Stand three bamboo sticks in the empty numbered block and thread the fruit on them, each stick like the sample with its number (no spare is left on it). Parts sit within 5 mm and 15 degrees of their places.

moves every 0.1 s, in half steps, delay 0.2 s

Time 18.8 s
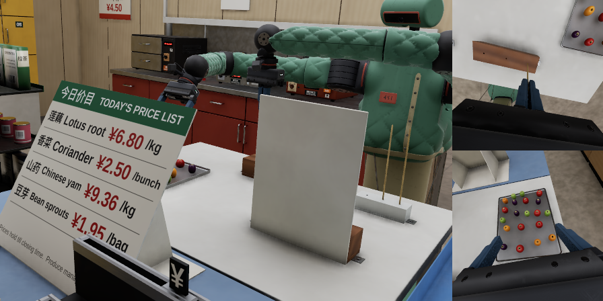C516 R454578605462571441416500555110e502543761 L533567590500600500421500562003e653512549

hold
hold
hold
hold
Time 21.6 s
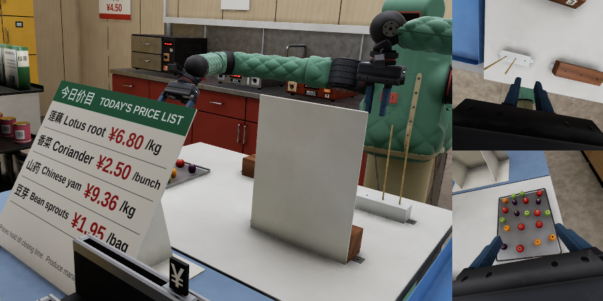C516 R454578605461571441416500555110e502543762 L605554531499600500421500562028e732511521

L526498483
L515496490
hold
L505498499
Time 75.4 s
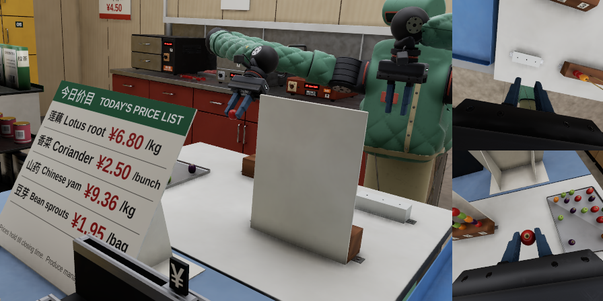C516 R513562562458571443419499559029e495516712 L612551526500600500421500562028e738510521

R608454525500496500500e510466468
R608458522e508468463
R610466522501498498500e511466455
R608476518501496498500e514464450
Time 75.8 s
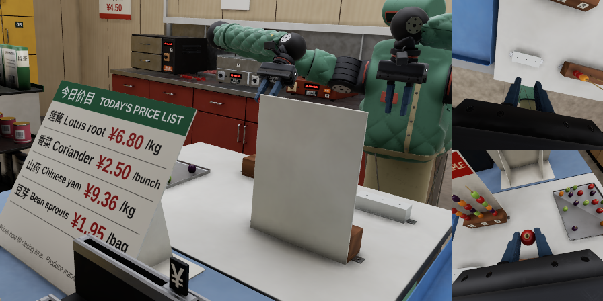C516 R532554567459570442418499558029e497511710 L612551526500600500421500562028e738510521

R606490510500496500500e514468438
R600502504e514472429
R577510499500498500500e511482439
R555512498e508490451
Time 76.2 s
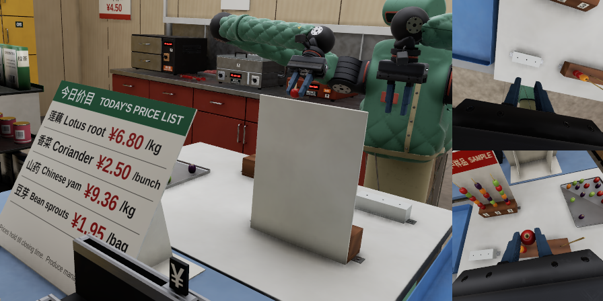C516 R559549570460570441417500556029e500501697 L612551526500600500421500562028e738510521

R533508499
R521502501
hold
hold
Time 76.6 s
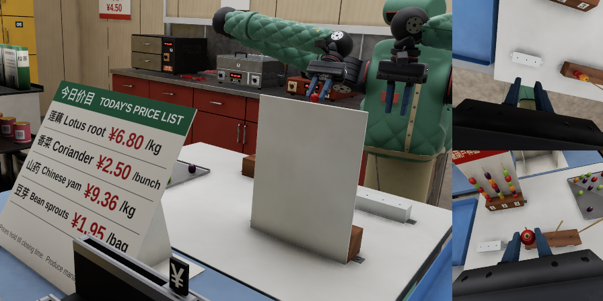C516 R569552570461571441417500555029e502498691 L612551526500600500421500562028e738510521

hold
hold
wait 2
R493498484
R483498469
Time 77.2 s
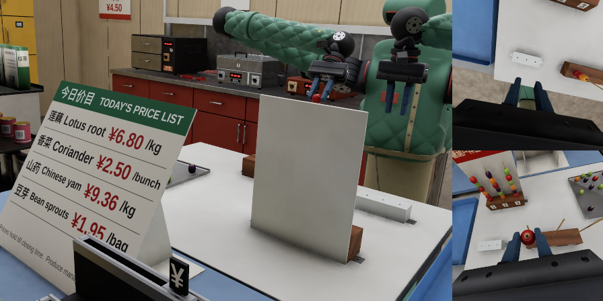C516 R569552570461571441417500555029e502498690 L612551526500600500421500562028e738510521

R481500465
R484502472
R491504483
R500506496
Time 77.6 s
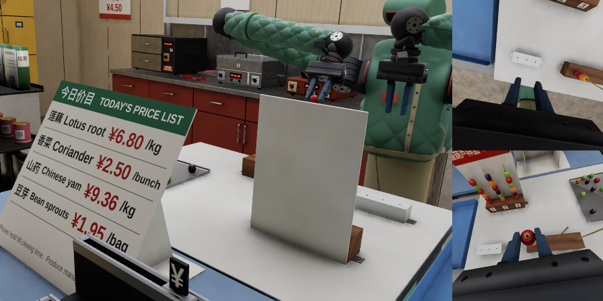C516 R566552564461571441417500555029e502500688 L612551526500600500421500562028e738510521

R503512502
R503520502
R502536501e498516485
R502554501e495524481
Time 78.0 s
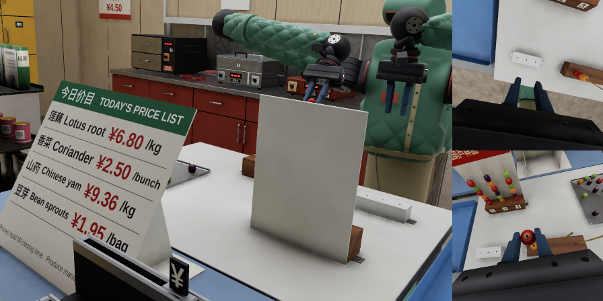C516 R565555562461571441417500555029e501502687 L612551527500600500421500562028e738510521

R504576500e492538474
R504592500e492544470
R502580501
R503558502
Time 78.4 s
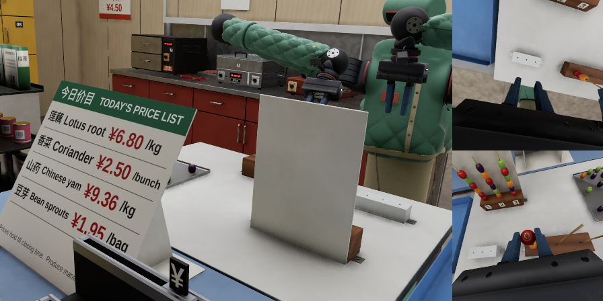C516 R565567562461571441417500555029e501506684 L612551526500600500421500562028e738510521

R505536503
R503518502500498500516
hold
R502498501500500500500
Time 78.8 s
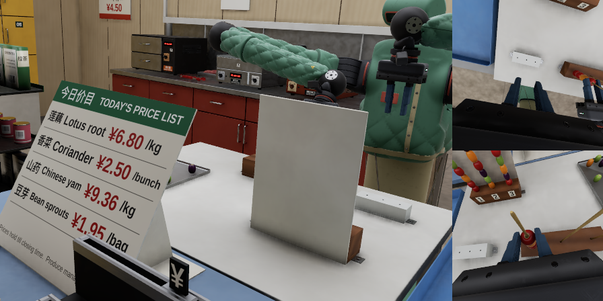C516 R564582562461571441416500555029e499513681 L612551526500600500421500562028e738510521

hold
hold
hold
hold
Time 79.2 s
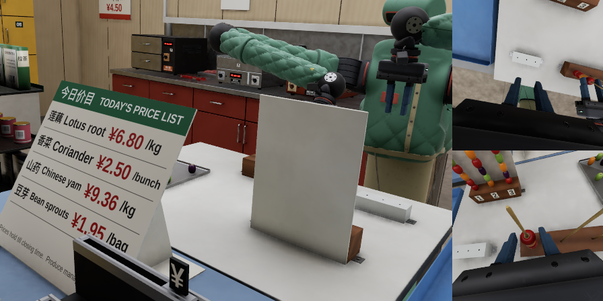C516 R564583562461571441416500555045e499513681 L612551526500600500421500562028e738510521

R515486518
R526474534
R532452545500504500500
R531430549500508500500e509464508
R517412538500514500500e513450510
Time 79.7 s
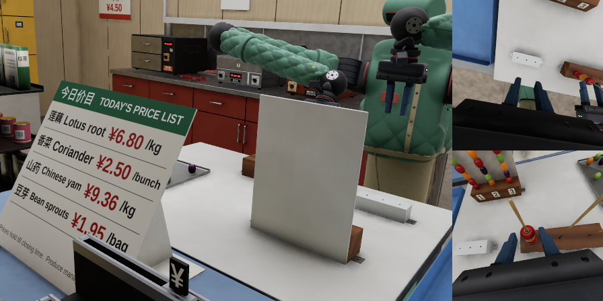C516 R567579567461571441416500555045e499511684 L612551526500600500421500562028e738510521

R499398525500520500490
R471400510502526501500
R444416499502530501500
R420440490500530500500
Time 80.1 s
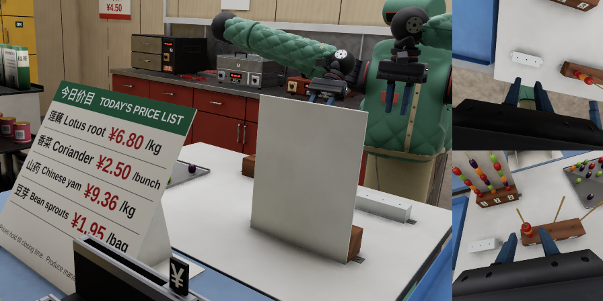C516 R570562574456570444422500563041e502502687 L612551526500600500421500562028e738510521

R404468482500528500500e497504512
R398494479500524500500e495512509
R398510479499522502500
R405522480499520502500
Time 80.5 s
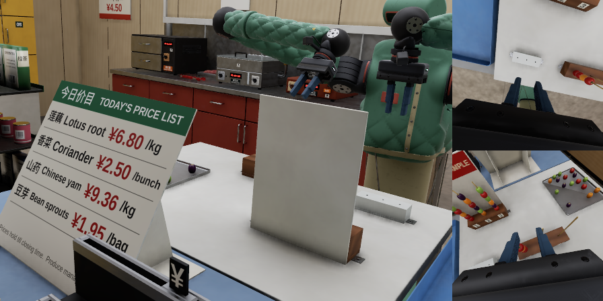C516 R550549571444571457439500580035e501499693 L612551526500600500421500562028e738510521

R405532480499518502500
R406538481499516502500
R410542483499514502500e493528491
R410546486500514500500e494524490
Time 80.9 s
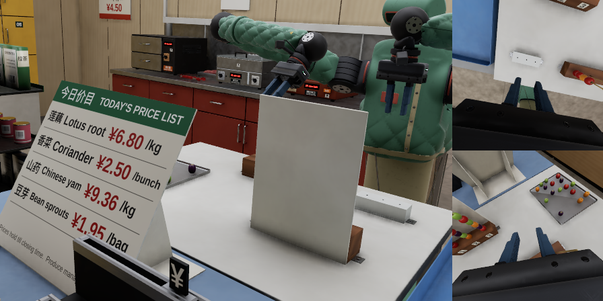C516 R530555567439571465450500587035e500504694 L612551526500600500421500562028e738510521

R412548487500514500500
R414552488499512502500
R416554489499510502500
R417558490499510502500
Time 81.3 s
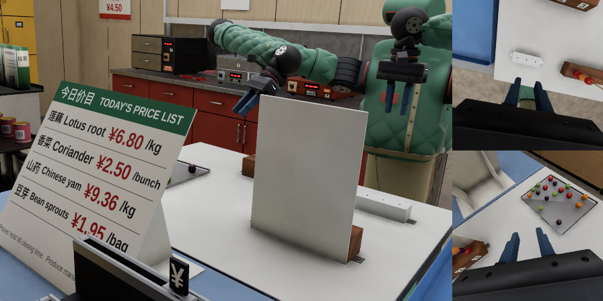C516 R507567563435571473462500592035e497512695 L612551526500600500421500562028e738510521

R419558491499510502500e497524477
R421560492499510502500
R422560493500510500500
R423564496500510500500
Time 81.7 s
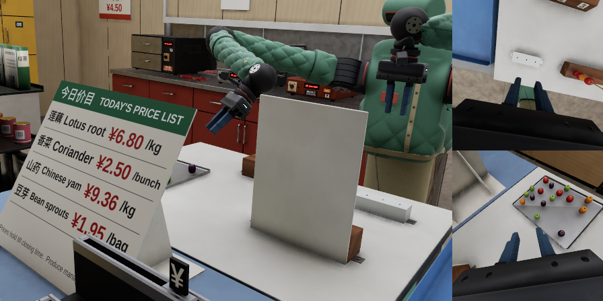C516 R487581561433571478469500595035e496517694 L612551526500600500421500562028e738510521

R425564497499508502500
R430564500499508502500
R439556501500506500500e501528468
R456544499500504500500e502518469
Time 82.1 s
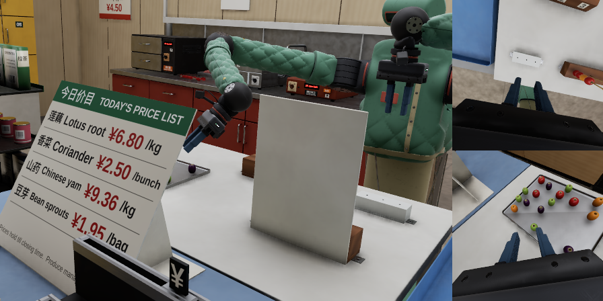C516 R470596560431571484477500597035e495525691 L612551526500600500421500562028e738510521

R474530501499504502500
R487518502
R495508501
hold
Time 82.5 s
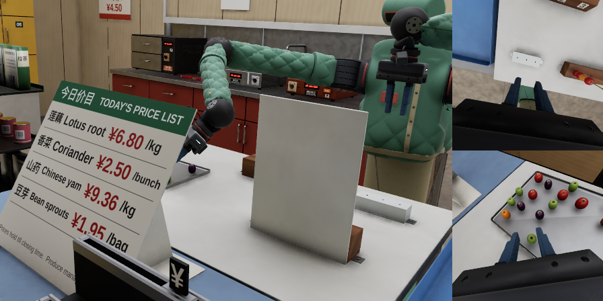C516 R460606560431571486480500598035e495527689 L612551526500600500421500562028e739510521

R502498501
hold
hold
hold
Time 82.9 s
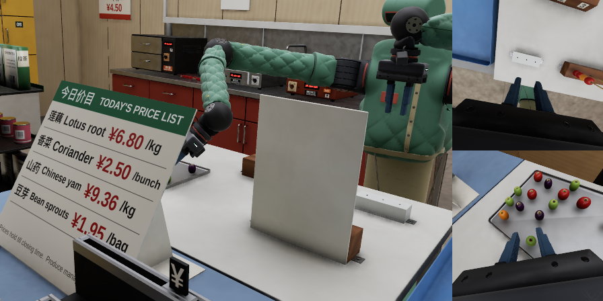C516 R459607560431571486480500598035e495528689 L612551526500600500421500562028e739510521

R502514504
R502532504
R502538504
R502532501
R503522502
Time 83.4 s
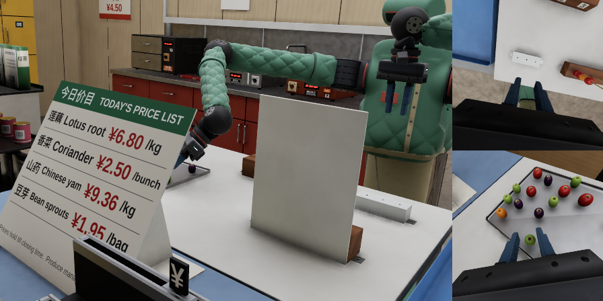C516 R460612560431571486480500598035e495531688 L612551526500600500421500562028e739510521

R503510502
hold
hold
R502496501500500500486
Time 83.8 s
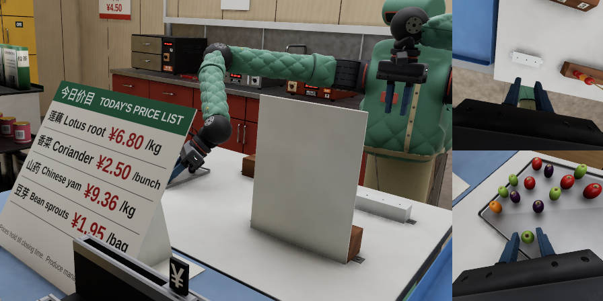C516 R460617560431571486480500598035e495532687 L612551526500600500421500562028e739510521

hold
hold
hold
hold
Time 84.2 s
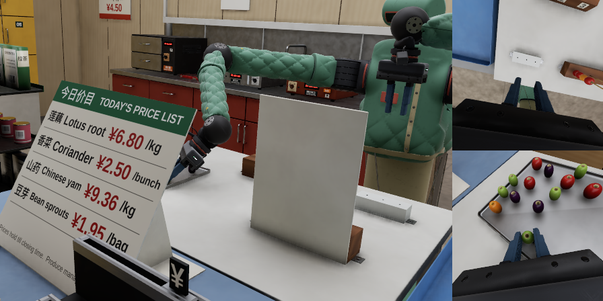C516 R459617560431571486480500598023e495532687 L612551526500600500421500562028e739510521

hold
R504474500
R507450500e503484490
R523428497500496500500e504474493
R541414494500492500500e504474498
R561414492500490500500e505472496
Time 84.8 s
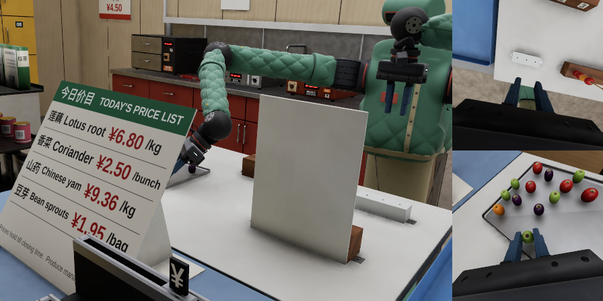C516 R460612560431571486480500598023e495530688 L612551526500600500421500562028e739510521

R574422493500488500500
R582426495500486500500
R582432500500484500500
R585432502500484500500
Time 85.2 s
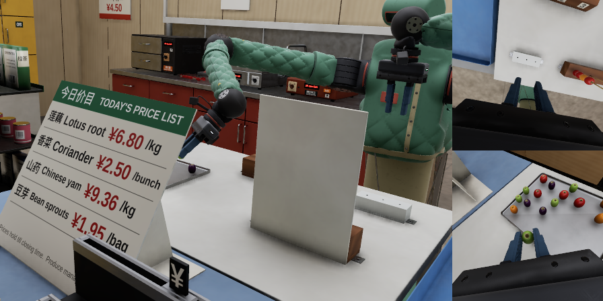C516 R472594558432571480473500596023e495523692 L612551526500600500421500562028e739510521

R587432506500484500500e505474499
R587432510502484501500e506468501
R586434512502484501500
R589436516501482498500
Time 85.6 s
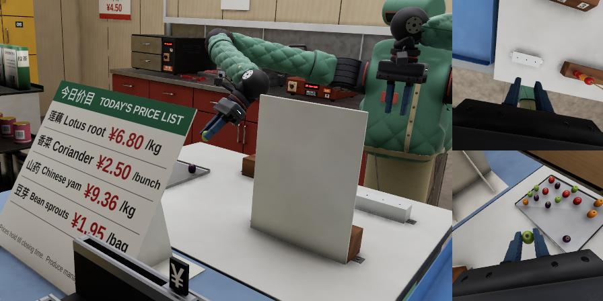C516 R490580559435570472461500592023e496517695 L612551526500600500421500562028e738510521

R588440517501482498500
R589440518500482500500
R589444518500482500500e507476497
R595444520500480500500e508472498
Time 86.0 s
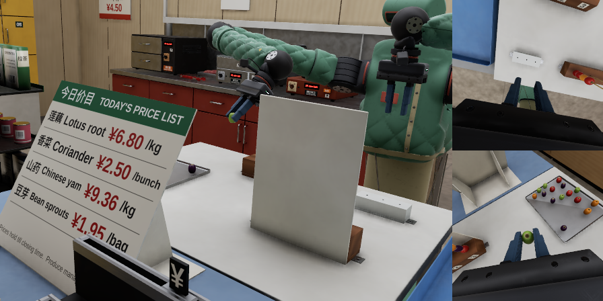C516 R509566562439571464449500586023e497512699 L612551526500600500421500562028e738510521

R597448521500478500500e508478495
R600454520501478498500e507480492
R601460518501478498500e508476486
R605472516500476500500
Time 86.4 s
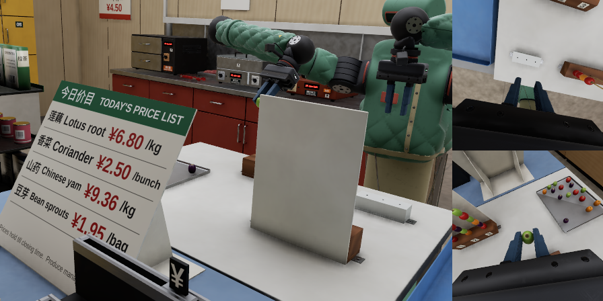C516 R532554567446570454435500576023e499505701 L612551526500600500421500562028e738510521

R607480512500476500500
R599496506500478500500
R591506500500480500500e508488458
R568510499501486498500e508490463
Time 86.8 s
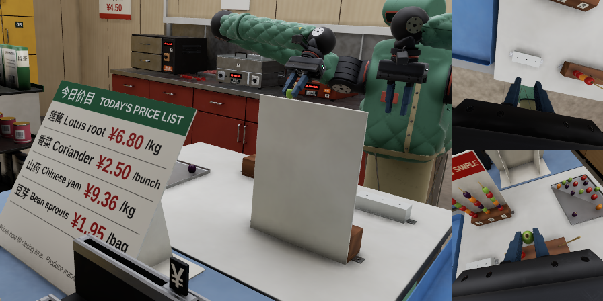C516 R552549570454570446424500565023e500501699 L612551526500600500421500562028e738510521

R550508497501490498500
R532504498
R519500500500498500500
R511498502
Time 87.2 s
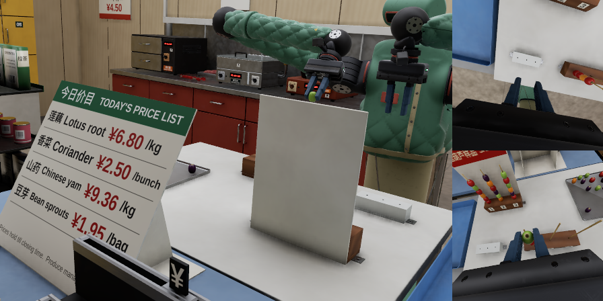C516 R567551570461571441417500556023e502498692 L612551526500600500421500562028e738510521

hold
hold
hold
hold
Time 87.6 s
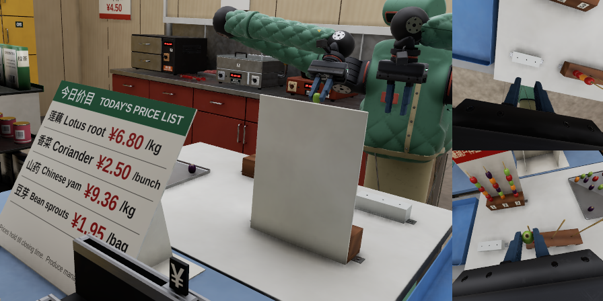C516 R569551570461571441416500555023e502498690 L612551526500600500421500562028e738510521

R492498486
R482498471
R482500468
R485504475
R490506485
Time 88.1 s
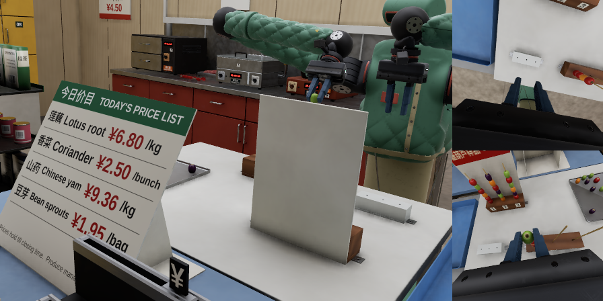C516 R566552565461571441416500555023e502499689 L612551526500600500421500562028e738510521

R499506495
R503510499
R503518502
R503530502e497514486
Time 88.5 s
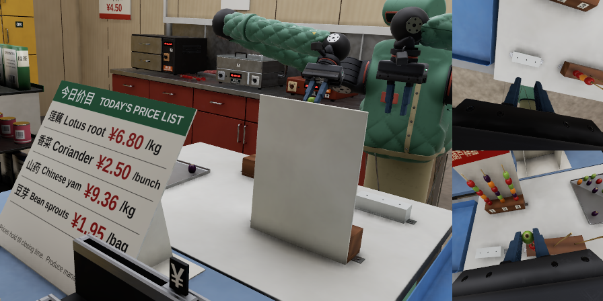C516 R564554562461571441416500555023e502500688 L612551526500600500421500562028e738510521

R504544500e498516480
R504558500
R504566500
R503558502
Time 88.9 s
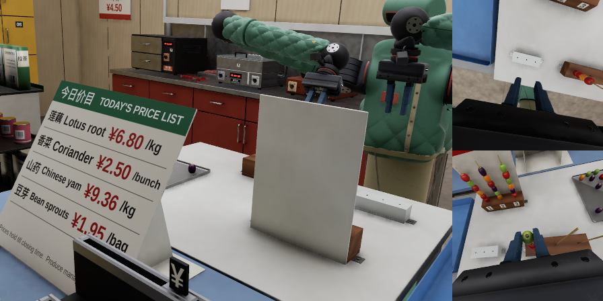C516 R564564562461571441416500555023e501504685 L612551526500600500421500562028e738510521

R503542502
R503526502
R503514502500500500517
hold
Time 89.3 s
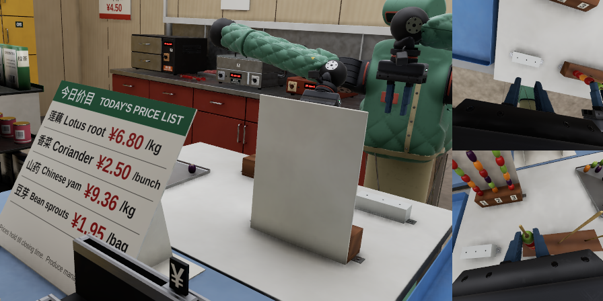C516 R564575562461571441416500555023e500509683 L612551526500600500421500562028e738510521

hold
hold
hold
hold
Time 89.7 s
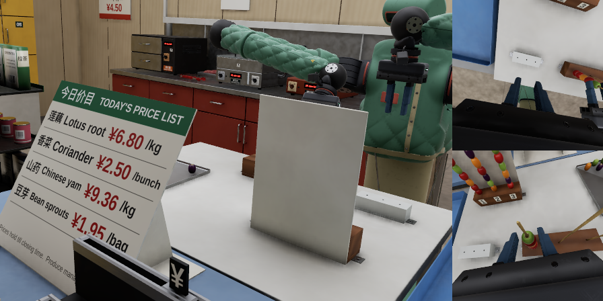C516 R564576562461571441416500555040e500510683 L612551526500600500421500562028e738510521

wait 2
R514488515
R524474533e501490505
R523450547e504476521
R513430548500502500500
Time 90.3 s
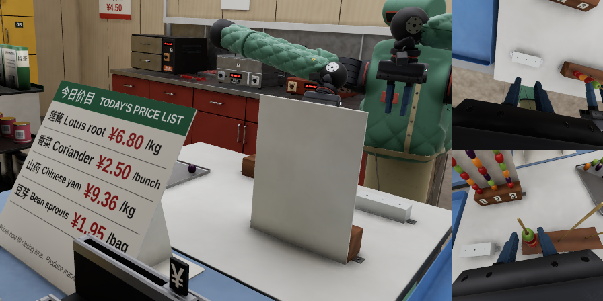C516 R567573566461571441416500555040e500508685 L612551526500600500421500562028e738510521

R487416541500506500500
R460414532500506500500
R435426527500508500500
R417442525500510500500e492510572
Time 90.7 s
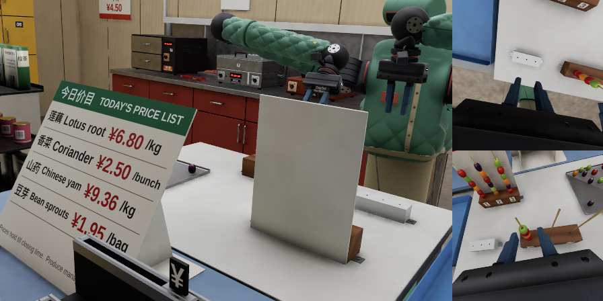C516 R565559574460571442418500557040e500504693 L613551527500600500421500562028e738510521

R405468523502508501500e490522571
R402486520500508500500e491534567
R400502519500508500500e490542559
R399514517499508502500e492544553
